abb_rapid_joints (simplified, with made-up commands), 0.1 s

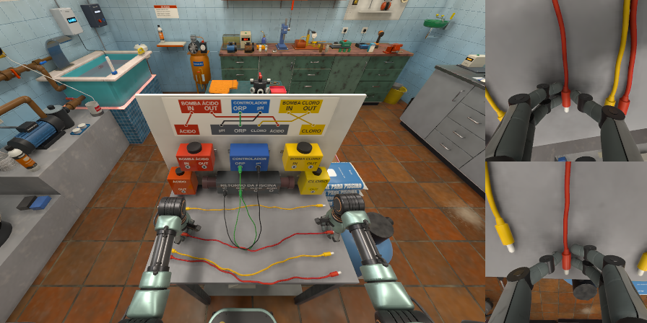R joints 3 19 93 16 -95 -5, 436 -366 17, 1 -7 -100, 99 10 1, 12, tips 0 -14 145, 12 15 146, -12 14 147. L joints 0 -2 99 -5 -98 -20, 425 242 17, 3 6 -100, -95 32 -1, 11, tips 0 15 146, 12 -14 146, -12 -13 147. Torso joints 859. Base. Head 0 46. Camera 131 0 763, 70 0 -72, 0 -100 0
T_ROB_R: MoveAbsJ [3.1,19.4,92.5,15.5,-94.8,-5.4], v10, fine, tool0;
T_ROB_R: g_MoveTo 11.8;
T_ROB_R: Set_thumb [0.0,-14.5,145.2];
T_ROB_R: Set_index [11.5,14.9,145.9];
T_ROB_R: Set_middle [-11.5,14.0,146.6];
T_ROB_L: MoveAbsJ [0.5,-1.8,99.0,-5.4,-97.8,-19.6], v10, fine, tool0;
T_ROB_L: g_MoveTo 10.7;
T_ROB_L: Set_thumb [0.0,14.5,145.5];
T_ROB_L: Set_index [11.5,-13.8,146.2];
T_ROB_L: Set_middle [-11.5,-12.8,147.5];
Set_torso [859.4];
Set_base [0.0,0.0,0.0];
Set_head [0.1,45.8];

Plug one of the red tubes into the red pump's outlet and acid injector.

T_ROB_R: MoveAbsJ [3.3,19.1,91.8,15.1,-94.7,-5.6], v30, fine, tool0;
T_ROB_R: g_MoveTo 10.3;
T_ROB_R: Set_thumb [0.0,-15.5,145.2];
T_ROB_R: Set_index [11.5,11.9,146.9];
T_ROB_R: Set_middle [-11.5,15.4,146.4];
T_ROB_L: MoveAbsJ [0.6,-1.9,98.2,-5.6,-97.5,-19.7], v40, fine, tool0;
T_ROB_L: g_MoveTo 10.3;
T_ROB_L: Set_thumb [0.0,15.9,145.4];
T_ROB_L: Set_index [11.5,-10.6,146.2];
T_ROB_L: Set_middle [-11.5,-13.2,146.1];
Set_base [0.1,0.0,0.0];
